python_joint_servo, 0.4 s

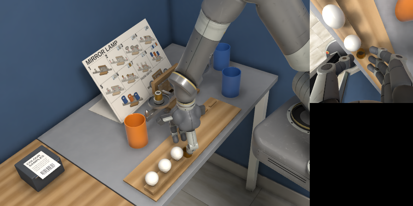R joints -57 26 -27 135 20 26 27, 388 195 73, 4 -1 -100, 90 -44 4, 41, tips 0 -33 176, 30 31 178, 0 31 179, -30 31 178. Torso joints 815. Base. Camera -240 796 948, 62 -48 -62, -66 -74 -9
arm.servo_j([-0.988, 0.457, -0.469, 2.348, 0.351, 0.455, 0.472])
arm.gripper.move(0.041)
arm.move_thumb(0.000, -0.033, 0.176)
arm.move_index(0.030, 0.031, 0.178)
arm.move_middle(0.000, 0.031, 0.179)
arm.move_ring(-0.030, 0.031, 0.178)
torso.move(0.815)
base.move(0.000, 0.000, 0.000)

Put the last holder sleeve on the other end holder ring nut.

arm.servo_j([-0.936, 0.518, -0.412, 2.338, 0.407, 0.404, 0.447])
arm.move_middle(0.000, 0.031, 0.178)
